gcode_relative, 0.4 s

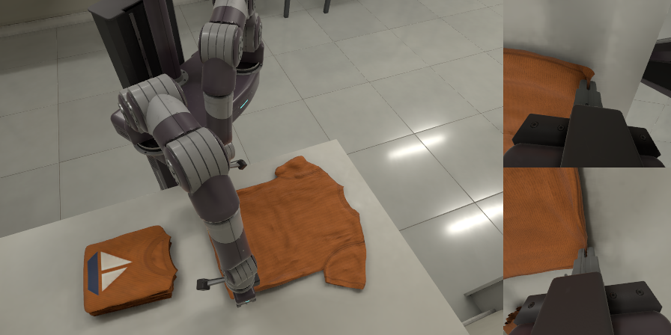R 433 -333 838, 0 0 -100, 82 -57 0, 3. L 181 -154 842, -12 -18 -98, -83 56 0, 4. Base. Camera 583 -497 1732, -34 47 -82, 81 58 0

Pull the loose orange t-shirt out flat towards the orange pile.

T1 G91 G1 X0.1 Y0.7 Z-2.1 A0.0 B0.0 C0.0 S0.0
T2 G91 G1 X-0.5 Y1.1 Z-2.9 A0.0 B0.0 C0.0 S6.2
